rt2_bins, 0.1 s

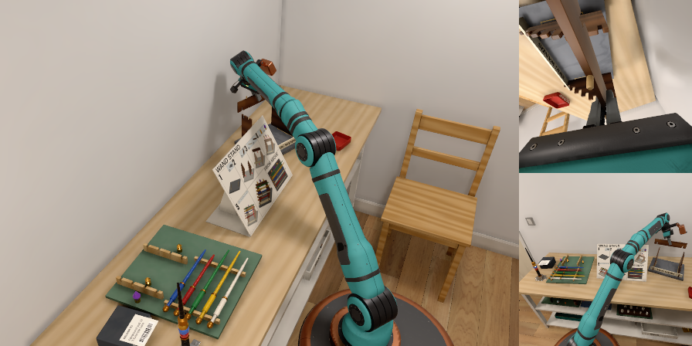R 824 -617 983, -13 -43 -89, 95 -30 1, 5. Camera -17 1121 2004, 34 -72 -60, -90 -44 2

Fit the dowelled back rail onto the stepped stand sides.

0 129 123 123 128 129 126 255
